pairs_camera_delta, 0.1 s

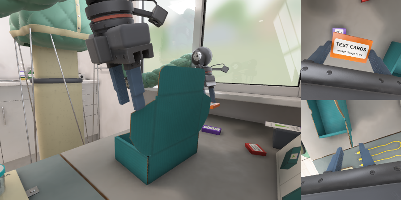R -37 0 273, 15 91 39, 68 19 -71, 39. L 263 13 653, 16 99 0, -67 11 -73, 89. Base. Camera 1004, 2 -99 -17

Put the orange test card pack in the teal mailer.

R: position x=+0 y=+0 z=+0 | L: position x=-51 y=-11 z=-17 rotation rx=+0.1 ry=+1.7 rz=+0.8 grip=-4 | base forward=+0 left=+0 turn_left=+0.0
